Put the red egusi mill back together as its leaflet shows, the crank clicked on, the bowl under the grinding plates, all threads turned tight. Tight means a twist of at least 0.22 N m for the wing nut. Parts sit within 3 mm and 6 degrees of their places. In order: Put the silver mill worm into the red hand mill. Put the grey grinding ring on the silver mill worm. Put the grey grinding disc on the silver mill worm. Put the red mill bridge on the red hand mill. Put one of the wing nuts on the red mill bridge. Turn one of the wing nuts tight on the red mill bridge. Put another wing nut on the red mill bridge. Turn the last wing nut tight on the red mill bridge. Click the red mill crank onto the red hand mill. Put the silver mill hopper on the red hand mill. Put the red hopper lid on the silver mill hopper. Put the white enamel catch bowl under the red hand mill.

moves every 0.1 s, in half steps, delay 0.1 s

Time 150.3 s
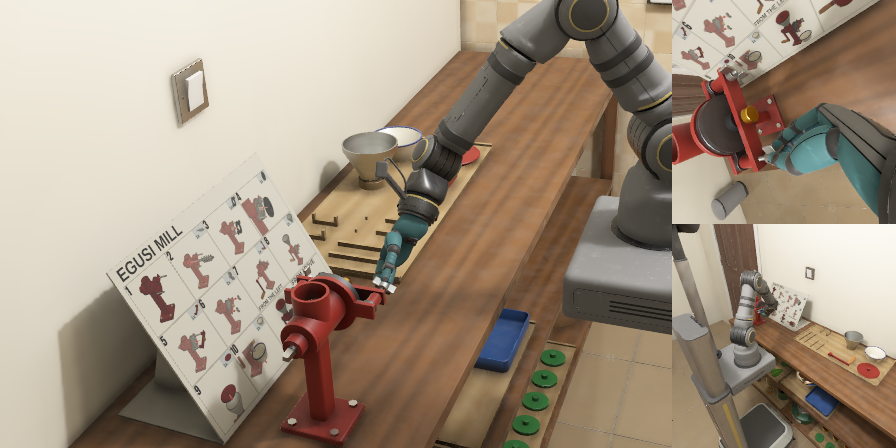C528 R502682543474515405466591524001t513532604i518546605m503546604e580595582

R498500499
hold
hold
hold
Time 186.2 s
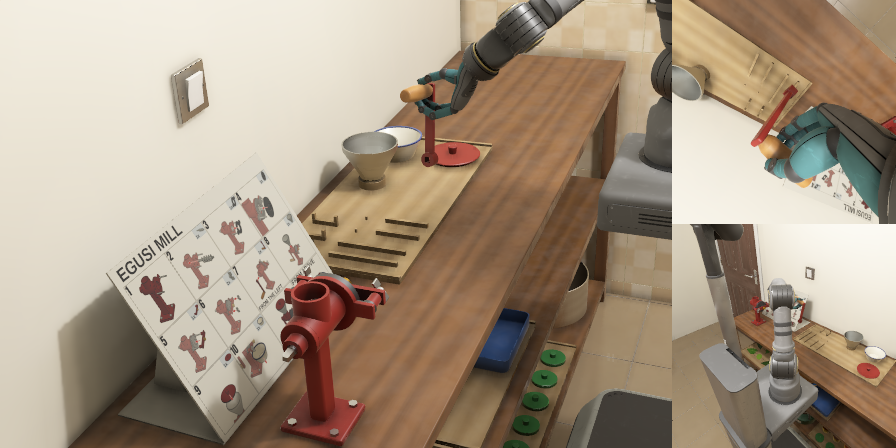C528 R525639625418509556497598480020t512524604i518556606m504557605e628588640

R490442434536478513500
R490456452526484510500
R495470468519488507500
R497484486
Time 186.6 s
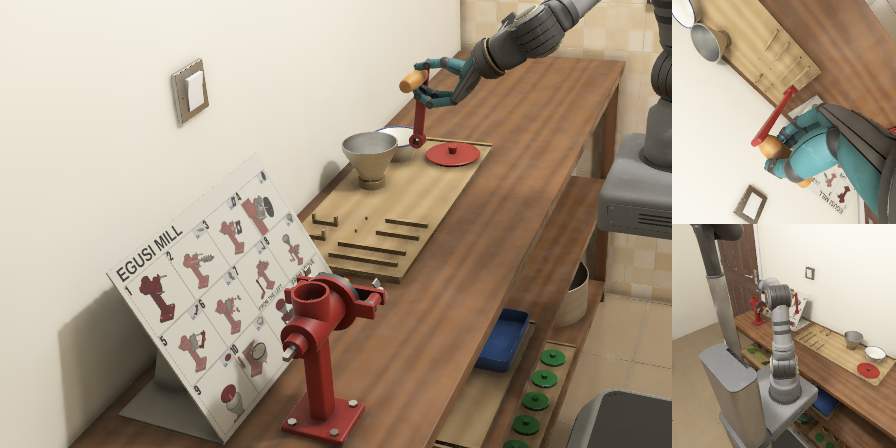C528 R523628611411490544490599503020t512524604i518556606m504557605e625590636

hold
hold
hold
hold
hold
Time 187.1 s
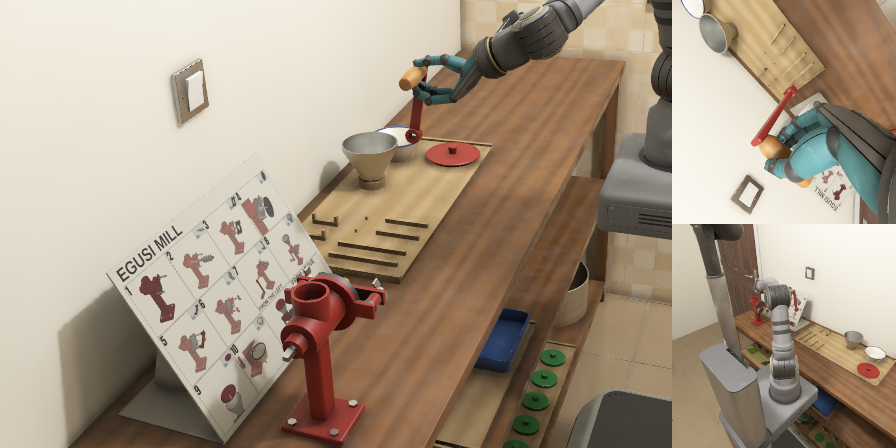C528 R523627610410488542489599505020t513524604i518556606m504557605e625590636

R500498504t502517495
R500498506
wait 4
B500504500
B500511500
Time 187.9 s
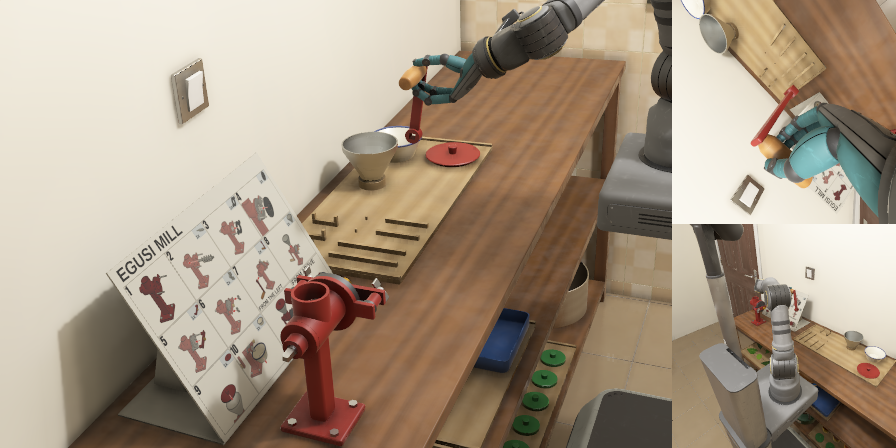C528 R523627610410488542489599505020t513523604i518555606m504557605e625590635

B500520500
B500528501
B500536501
B500544501
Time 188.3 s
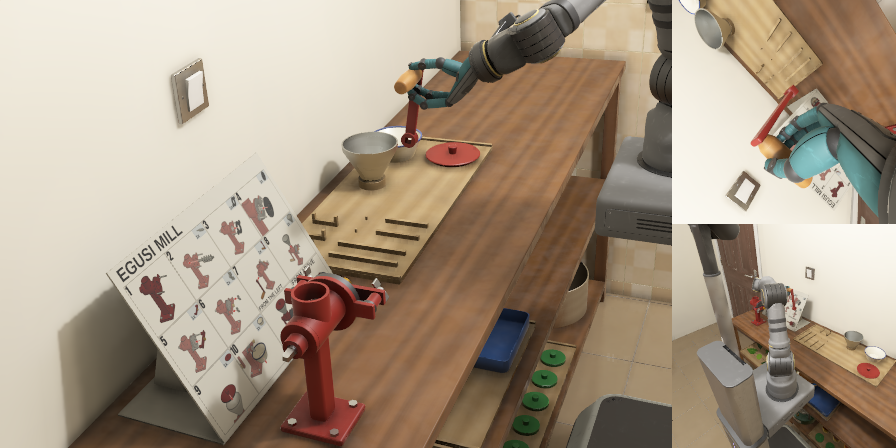C528 R519626602410488542489599505020t513523604i518555606m504557605e621590626

B501551500
B501557501
B500563501
B500568501
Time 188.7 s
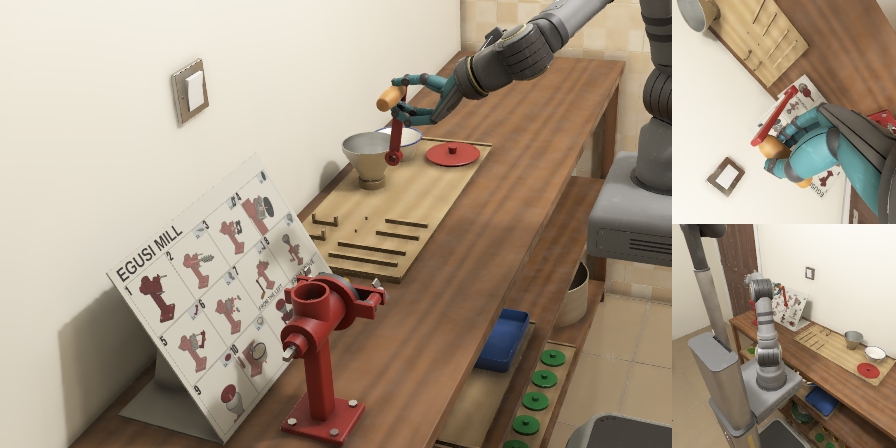C528 R510627583410488541489599505020t513523604i518555606m504557605e611590606

B500571501
B501574501
B500576501
B500577501
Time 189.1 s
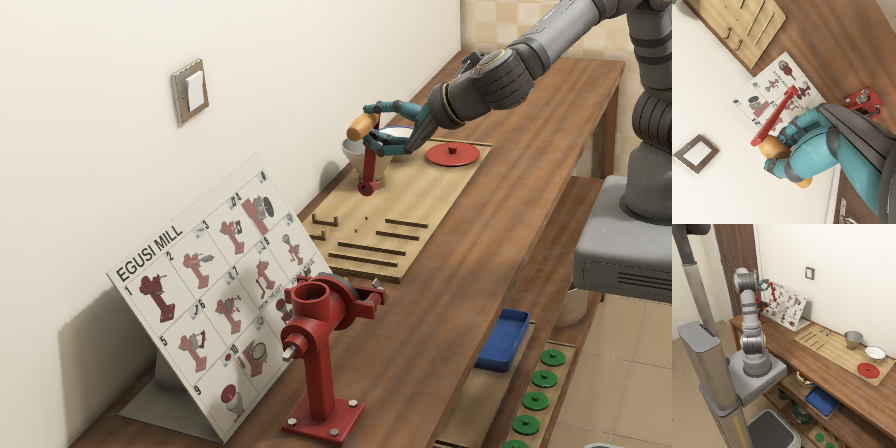C528 R498626556410488541489599505020t513523604i518555606m504557605e599590579

Rt503518495 B500576501
B501575501
B501573501
B500570501
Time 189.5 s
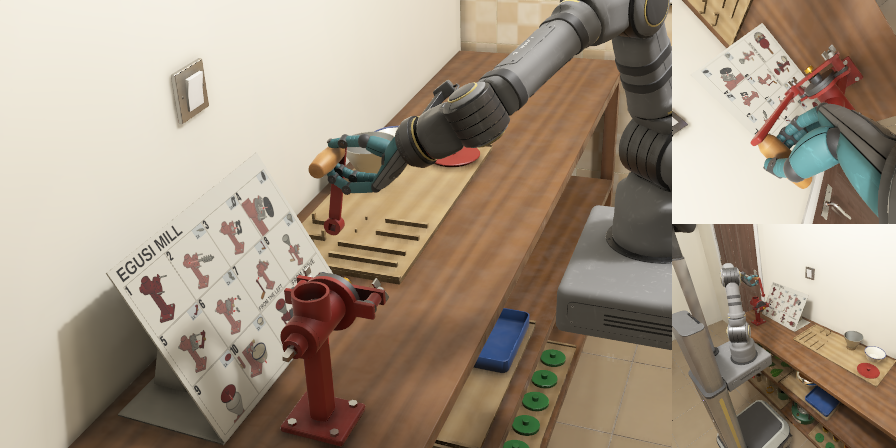C528 R485627527410488541489599505020t514524605i518556606m504556605e586590551

B500566501
B500561501
B501556501
B501549500
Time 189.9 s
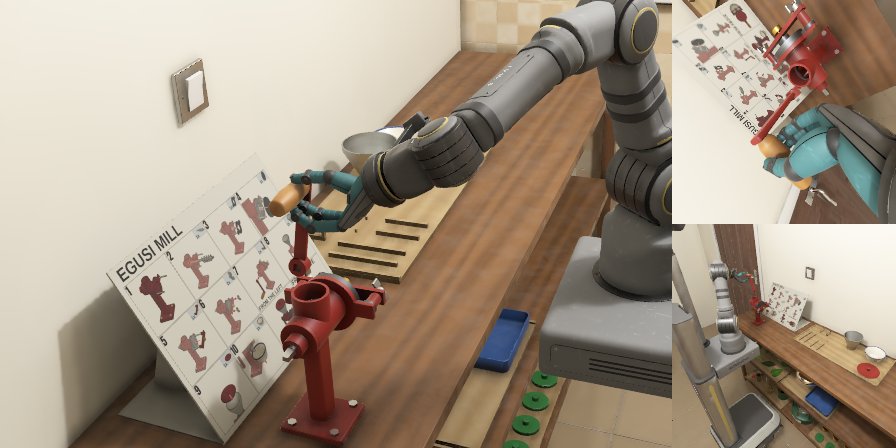C528 R475627503409488541489599505020t514524605i518556606m504556605e576590528

B500542500
B500534500
B500526501
Rt500518494i500487495 B500517501
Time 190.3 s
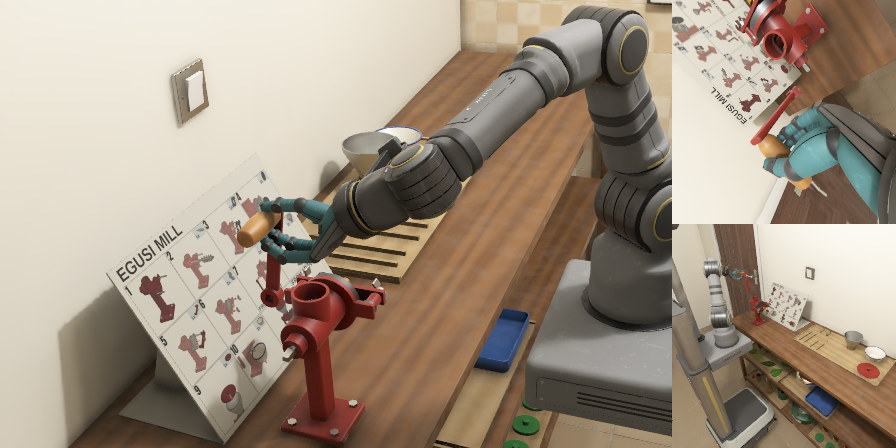C528 R468627488409487541489599505020t514524605i518556606m504556605e570590515

B500509500
hold
hold
hold
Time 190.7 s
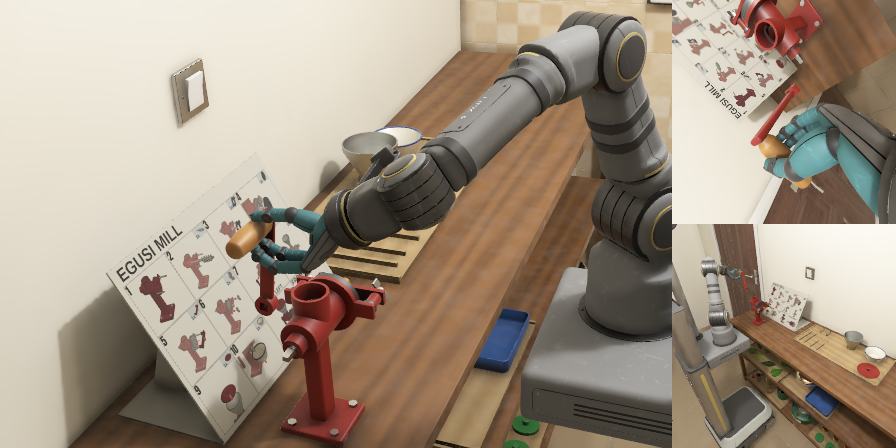C528 R467626485409488541489599505020t513523605i518555605m504556605e569590513

hold
R500508500
R501518503
R502538501
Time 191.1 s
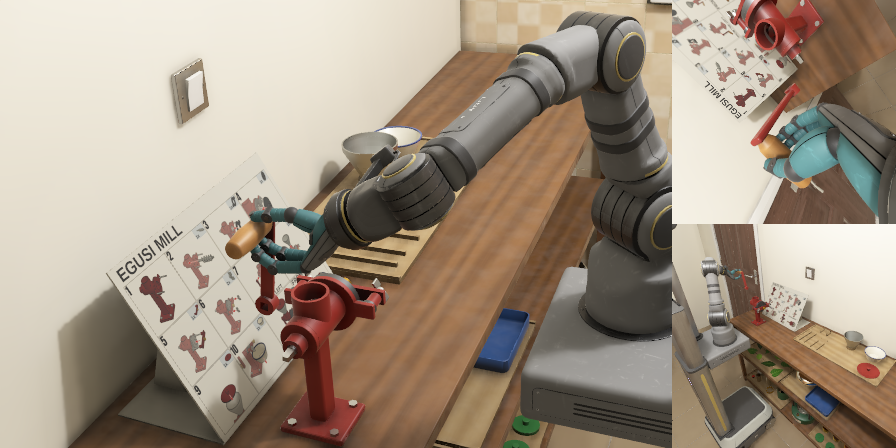C528 R467627485409488541489599505020t513523605i519555605m504556605e568590512

R501554498
R501574498502500501500
R501584498
R503584499
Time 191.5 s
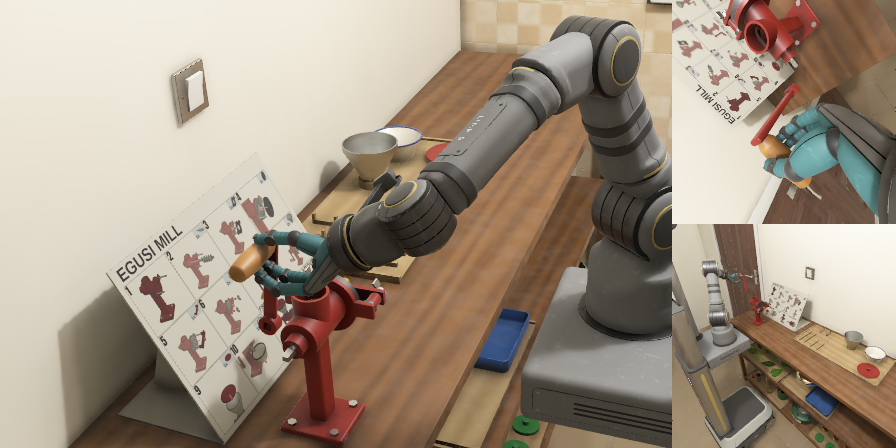C528 R467635485409487541488599505020t513523605i519555605m504556605e566591511

R503574497
R503554499
R502538501
hold
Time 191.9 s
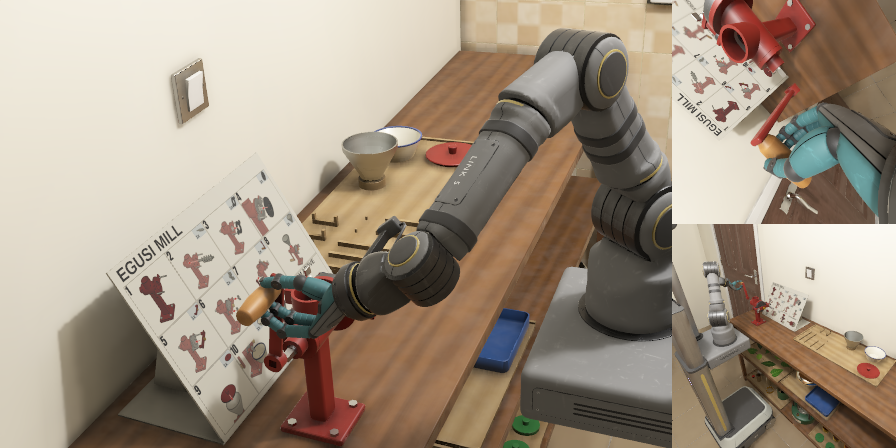C528 R467650484410487540488599506020t513523605i519555605m504556605e562594508

R501508503t502518494
hold
hold
hold
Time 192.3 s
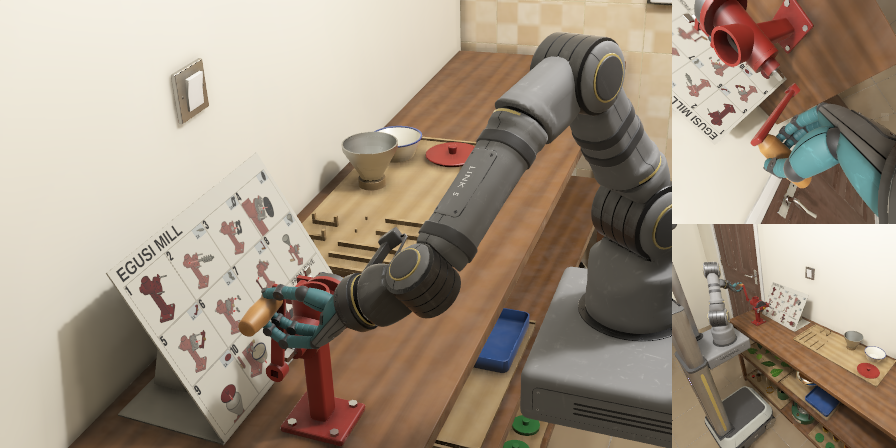C528 R467652484409487540488599506020t513523605i519555605m504556605e561594508

hold
hold
R499496502
R500496500
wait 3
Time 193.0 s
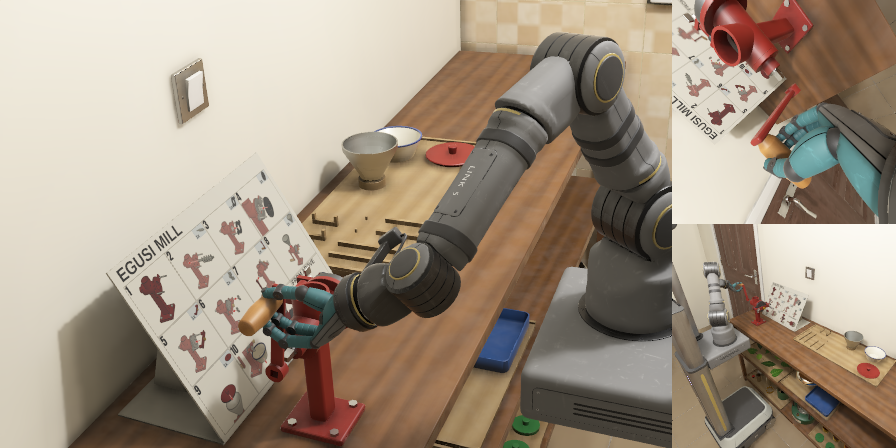C528 R467652483409487540488599506020t513523605i519555605m504556605e561594508

hold
R502498507
R502500511
R504500517502500501500
R504500517
R505498515
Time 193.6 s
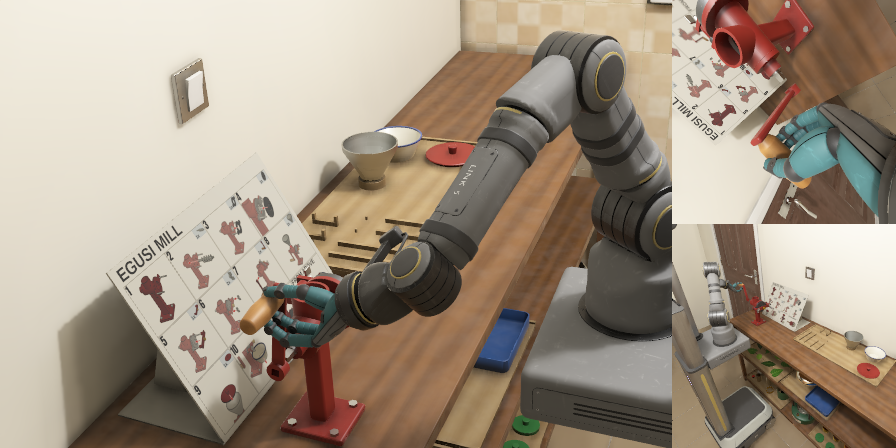C528 R468652485409487540488599506020t513523605i519555605m504556605e562593508

R505498515
R507498515
R506498517
R507500515
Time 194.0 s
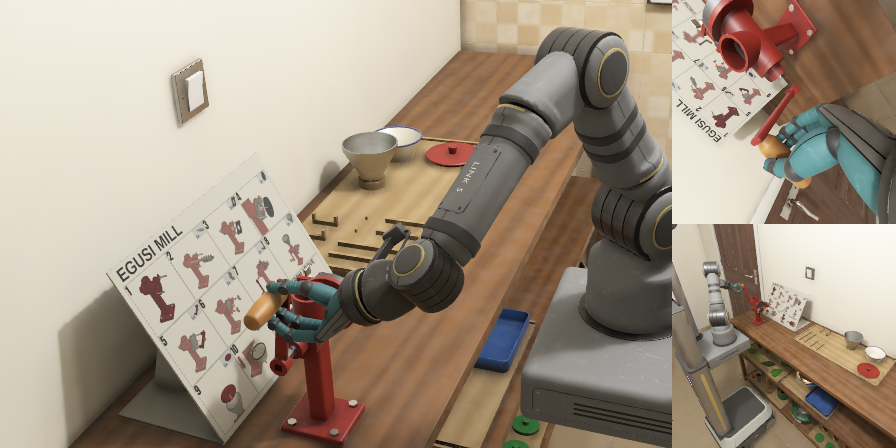C528 R469652487409486540488599507020t513523605i519555605m504556605e564592509

R505500515
R505498515
R504498517
R506498517
